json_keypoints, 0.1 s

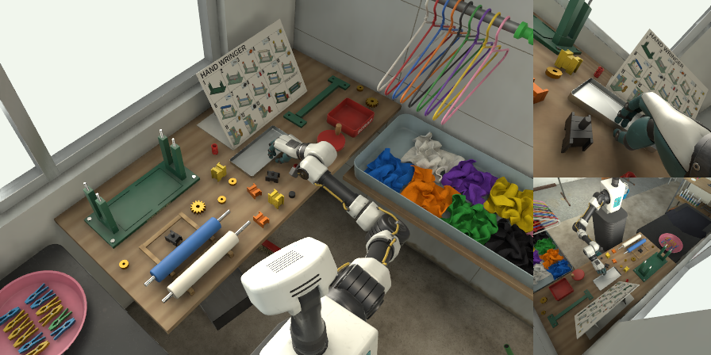R 600 -534 20, 42 0 -91, 91 0 42, 9, tips 15 35 124, 24 59 126, 6 59 125, -10 40 66, -22 39 60. Base. Camera -94 287 1255, 42 -46 -78, -74 -67 0
{"arm": {"points": [549.4, -534.0, 128.4, 587.1, -534.1, 13.5, 613.2, -534.1, 25.7], "thumb": [15.5, 35.3, 124.2], "index": [23.5, 58.8, 125.6], "middle": [6.2, 59.4, 125.1], "ring": [-9.7, 40.1, 65.8], "little": [-21.5, 39.1, 59.6]}, "base": [0.0, 0.0, 0.000]}

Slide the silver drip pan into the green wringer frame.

{"arm": {"points": [549.7, -534.2, 125.9, 590.6, -534.1, 12.5, 609.9, -534.1, 21.5], "thumb": [15.0, 38.7, 124.2], "index": [23.5, 53.0, 125.7], "middle": [6.2, 54.8, 125.1], "ring": [-9.8, 40.3, 65.5], "little": [-21.2, 39.2, 59.5]}}
